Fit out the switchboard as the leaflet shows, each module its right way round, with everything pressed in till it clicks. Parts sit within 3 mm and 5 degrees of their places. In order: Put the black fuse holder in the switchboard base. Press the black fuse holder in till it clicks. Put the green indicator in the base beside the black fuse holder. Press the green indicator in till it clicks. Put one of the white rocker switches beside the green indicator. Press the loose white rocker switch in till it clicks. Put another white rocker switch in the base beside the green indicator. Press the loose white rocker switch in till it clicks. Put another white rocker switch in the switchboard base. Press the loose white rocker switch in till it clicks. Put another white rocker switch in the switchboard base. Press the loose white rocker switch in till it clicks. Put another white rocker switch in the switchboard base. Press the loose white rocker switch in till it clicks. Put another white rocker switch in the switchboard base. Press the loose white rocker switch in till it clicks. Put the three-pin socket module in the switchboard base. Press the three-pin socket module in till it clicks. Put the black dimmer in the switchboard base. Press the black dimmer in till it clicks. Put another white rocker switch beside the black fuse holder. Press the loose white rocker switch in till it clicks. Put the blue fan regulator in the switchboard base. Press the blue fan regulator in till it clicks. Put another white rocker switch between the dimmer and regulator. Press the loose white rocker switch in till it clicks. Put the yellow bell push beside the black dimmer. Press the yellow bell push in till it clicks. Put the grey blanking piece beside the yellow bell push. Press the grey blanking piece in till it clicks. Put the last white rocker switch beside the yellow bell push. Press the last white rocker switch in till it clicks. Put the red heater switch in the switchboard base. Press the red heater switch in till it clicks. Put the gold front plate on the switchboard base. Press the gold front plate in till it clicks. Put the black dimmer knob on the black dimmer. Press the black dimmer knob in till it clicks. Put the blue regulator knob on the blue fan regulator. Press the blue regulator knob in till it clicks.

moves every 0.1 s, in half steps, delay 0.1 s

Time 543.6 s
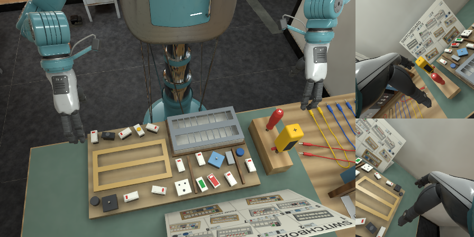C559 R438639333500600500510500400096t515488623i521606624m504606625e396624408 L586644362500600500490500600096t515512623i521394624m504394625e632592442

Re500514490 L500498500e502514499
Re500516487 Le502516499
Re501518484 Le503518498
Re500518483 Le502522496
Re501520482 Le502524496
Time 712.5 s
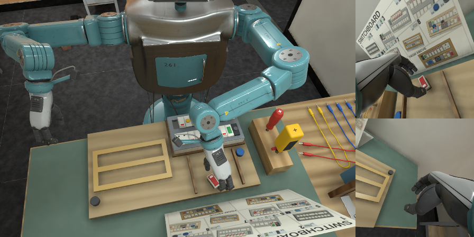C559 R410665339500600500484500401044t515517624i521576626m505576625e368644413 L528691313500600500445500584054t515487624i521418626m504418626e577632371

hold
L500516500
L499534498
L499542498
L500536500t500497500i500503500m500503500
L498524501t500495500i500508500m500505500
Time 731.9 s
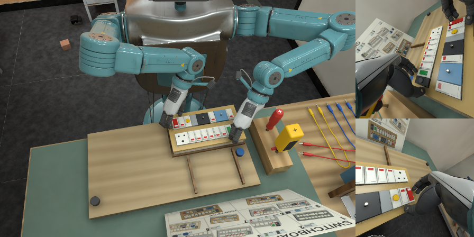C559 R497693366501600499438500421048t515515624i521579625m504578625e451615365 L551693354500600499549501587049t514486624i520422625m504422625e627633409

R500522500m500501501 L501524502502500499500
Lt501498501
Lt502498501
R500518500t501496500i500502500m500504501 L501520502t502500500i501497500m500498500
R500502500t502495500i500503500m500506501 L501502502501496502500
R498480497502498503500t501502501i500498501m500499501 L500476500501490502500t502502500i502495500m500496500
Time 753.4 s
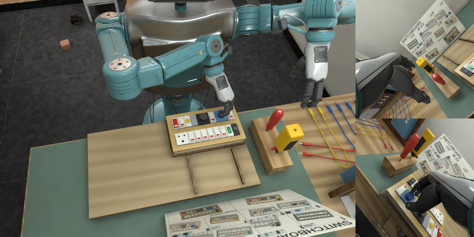C559 R537686375500600500543500410030t515524624i521569625m504570625e463632361 L586644362500600500490500600090t515506625i521401625m504401625e633629430

R498516501
R500520500
R500522503e503502500
R500522503i500502501e502504499
Rm501502501
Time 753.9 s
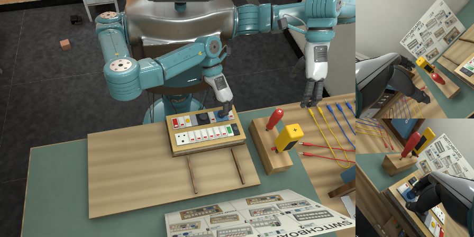C559 R537688376501600499543498410029t515524624i521568624m504568624e463632361 L586644362500600500490500600090t515506625i521401625m504401625e633628430

Rm501502502
Rm501503502
R498516504t500497500i501506501m501506502
R498498504i501507501m501507502
R496476501504500502500t500497500i501508501m500508502e492480503
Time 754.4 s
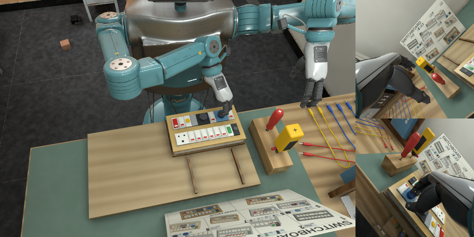C559 R537688376501600498543498410031t515523624i521570625m504570624e463632361 L586644362500600500490500600090t515506625i521401625m504401625e633629430

R476450491503502500500t500492500i500512501m500512501e466450505
R446436485501506502500t500488500i500511500m499511499e441440505 Le499498498
R416446478500508500500t500483500i499513499m500513499e413458498
R397464470500510500500t500482500i500514499m500514499e395480494
R388476467501510502500t500483500i500514500m500514500
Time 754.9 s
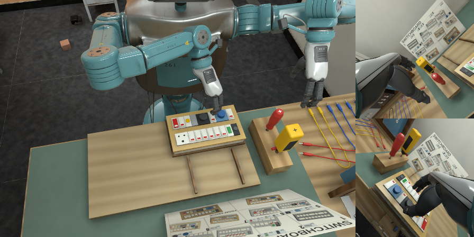C559 R524676373501600499539499408063t515508624i521587625m504587625e452622362 L586644362500600500490500600090t515506625i521401625m504401625e633629430

R383478468501510502500i500510500
R383480468501512502500
R384480465501512502500
R385480467501512502500m500501500
R383480468501512502500e373518551
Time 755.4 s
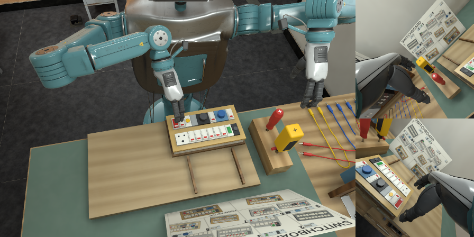C559 R494670364501600500530500405090t515494624i521599625m504599625e420624364 L586644362500600500490500600090t515506625i521401625m504401625e633628430

R385480467500512503500e377518563
R386480465500510503500e387526573 Le499498498
R385478467500510500500
R383480471500512500500
R384482469501512502500
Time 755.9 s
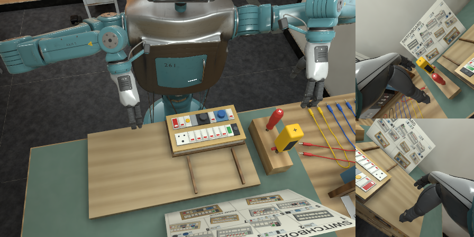C559 R464664356501600500521500402090t515494624i521599625m504599625e388630381 L586643362500600500490500600090t515506625i521401625m504401625e632628430

R388480467500512503500
R394482469498510501500
R406484475498508501500
R430488480501508502500
R452492486501506502500
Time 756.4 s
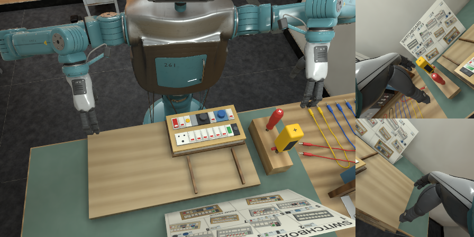C559 R436660349501600500512500401090t515494624i521599625m504599625e373639401 L586644362500600500490500600090t515506625i521401625m504401625e633629430

R474496492
hold
hold
hold
hold
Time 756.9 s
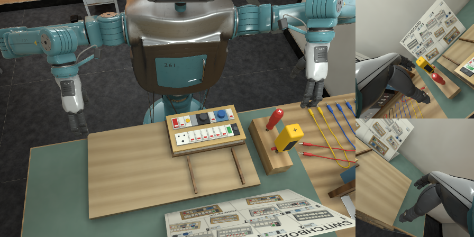C559 R432659347500600500510500400090t515494624i521599625m504599625e371641405 L586644362500600500490500600090t515506625i521401625m504401625e633629430

hold
hold
hold
hold
hold
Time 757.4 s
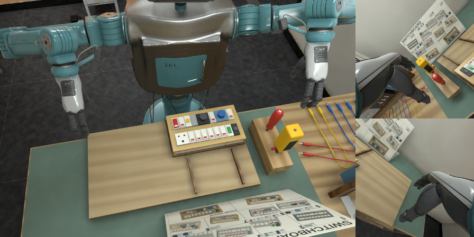C559 R432659347500600500510500400090t515494624i521599625m504599625e371641405 L586644362500600500490500600090t515506625i521401625m504401625e633629430

hold
hold
hold
hold
hold
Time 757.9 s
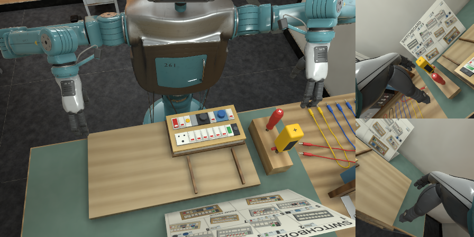C559 R432659347500600500510500400090t515494624i521599625m504599625e371641405 L586644362500600500490500600090t515506625i521401625m504401625e633629430

done
